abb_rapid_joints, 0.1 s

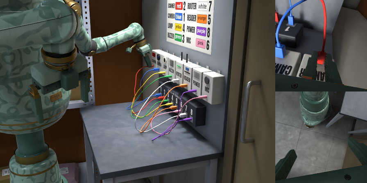R joints 75 59 -69 114 -114 116 -142, 357 -234 1165, -24 26 -93, 39 91 16, 110. L joints -22 47 63 79 80 -103 22, 191 762 1051, 29 23 -93, -63 77 0, 16. Torso joints 482. Base. Camera 766 -740 1394, -38 88 -30, 92 39 -2
T_ROB_R: MoveAbsJ [74.8,59.2,-69.5,113.8,-113.8,115.9,-141.9], vmax, fine, tool0;
T_ROB_R: g_MoveTo 110.0;
T_ROB_L: MoveAbsJ [-21.9,46.9,63.0,79.4,80.4,-103.5,22.2], vmax, fine, tool0;
T_ROB_L: g_MoveTo 15.8;
Set_torso [482.5];
Set_base [0.0,0.0,0.0];

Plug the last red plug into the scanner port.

T_ROB_R: MoveAbsJ [75.0,58.8,-69.6,113.5,-114.0,116.1,-141.8], vmax, fine, tool0;
T_ROB_L: MoveAbsJ [-20.4,48.1,61.6,76.9,79.3,-101.7,21.1], vmax, fine, tool0;
T_ROB_L: g_MoveTo 0.0;
Set_base [0.0,0.1,0.0];
